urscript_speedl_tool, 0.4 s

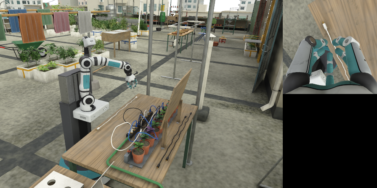R -69 816 2053, 24 94 23, -21 28 -94, 31, tips 0 -24 147, 22 -7 146, 14 19 146, -14 19 147, -22 -7 146. Base. Camera 983, 1 40 92, 100 -3 0

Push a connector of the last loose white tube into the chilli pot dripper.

speedl(in_tool([-0.014, -0.040, 0.231, -0.28, -0.27, 0.42]), a=5)
rq_move(204)
set_thumb([0.000, 0.000, 0.000])
set_index([0.000, 0.000, 0.000])
set_middle([0.000, 0.000, 0.000])
set_ring([0.000, 0.000, 0.000])
set_little([0.000, 0.000, 0.000])
set_base([0.000, 0.000, 0.000])
